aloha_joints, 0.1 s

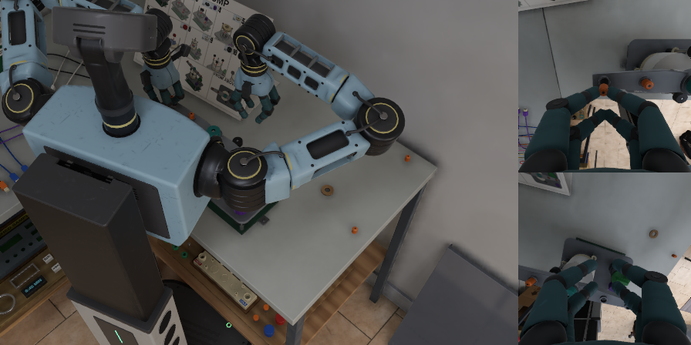R joints 93 48 -74 128 -77 103 -8, 345 -135 259, -1 0 -100, 0 -100 0, 19, tips 18 -17 131, 19 18 131, -19 18 131, -19 -18 131. L joints 118 38 -100 132 -69 82 -20, 306 83 236, 1 1 -100, -35 -94 -2, 5, tips 19 9 130, 19 -12 130, -19 -4 130, -19 6 130. Torso joints 749. Base. Camera -469 -499 1230, 54 24 -81, 40 -92 0
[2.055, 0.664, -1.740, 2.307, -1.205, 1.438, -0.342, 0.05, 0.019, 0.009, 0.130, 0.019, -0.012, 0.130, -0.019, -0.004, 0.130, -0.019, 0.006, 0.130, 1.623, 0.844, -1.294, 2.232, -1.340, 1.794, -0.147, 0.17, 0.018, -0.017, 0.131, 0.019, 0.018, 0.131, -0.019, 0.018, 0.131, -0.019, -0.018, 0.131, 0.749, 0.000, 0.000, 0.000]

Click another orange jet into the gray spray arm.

[2.051, 0.638, -1.755, 2.306, -1.235, 1.433, -0.321, 0.00, 0.019, -0.016, 0.114, 0.019, 0.027, 0.100, -0.019, 0.033, 0.098, -0.019, -0.031, 0.099, 1.623, 0.844, -1.294, 2.233, -1.339, 1.794, -0.147, 0.17, 0.018, -0.017, 0.131, 0.019, 0.018, 0.131, -0.019, 0.017, 0.131, -0.019, -0.017, 0.131, 0.749, 0.000, 0.000, 0.000]
